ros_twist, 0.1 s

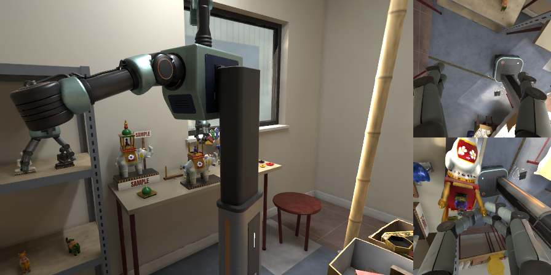R 351 -354 282, -22 29 -93, -97 1 23, 2, tips 0 -10 145, 12 12 147, -12 6 145. L 406 448 339, 1 0 -100, 0 -100 0, 126, tips 0 75 145, 12 -74 147, -12 -74 147. Base. Camera -504 744 550, 59 -79 -17, -81 -59 -2

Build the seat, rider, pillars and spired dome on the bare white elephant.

right_twist: {linear: {x: 0.012, y: 0.002, z: -0.004}, angular: {x: 0.00, y: 0.00, z: 0.00}}
right_gripper: {position: 0.000}
right_thumb: {thumb_x: 0.000, thumb_y: 0.000, thumb_z: 0.000}
right_index: {index_x: 0.000, index_y: 0.000, index_z: 0.000}
right_middle: {middle_x: 0.000, middle_y: 0.000, middle_z: 0.000}
left_twist: {linear: {x: 0.000, y: 0.000, z: 0.000}, angular: {x: 0.00, y: 0.00, z: 0.00}}
left_gripper: {position: 0.126}
left_thumb: {thumb_x: 0.000, thumb_y: 0.000, thumb_z: 0.000}
left_index: {index_x: 0.000, index_y: 0.000, index_z: 0.000}
left_middle: {middle_x: 0.000, middle_y: 0.000, middle_z: 0.000}
cmd_vel: {linear: {x: 0.000, y: 0.000}, angular: {z: 0.00}}
